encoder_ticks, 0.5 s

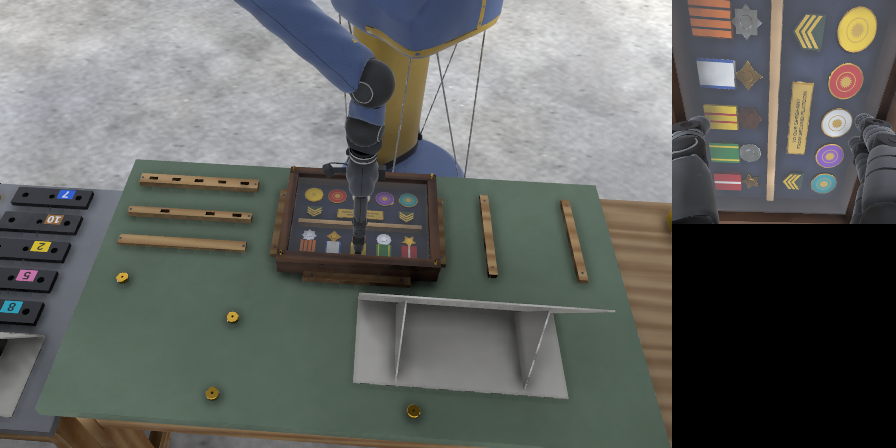R joints -6 110 -9 116 -67 12 -22, 515 -659 58, -1 2 -100, -77 64 2, 152, tips 0 -100 172, 15 95 176, -15 94 176. Torso joints 631. Base. Camera 1185 -1227 1094, -50 38 -78, 59 81 1
1977,3304,1947,3368,1282,2188,1796,152,0,-100,172,15,95,176,-15,94,176,631,0,0,2048

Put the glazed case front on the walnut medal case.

1988,3311,1943,3364,1274,2207,1790,135,0,-79,176,15,78,178,-15,78,178,630,0,0,2048
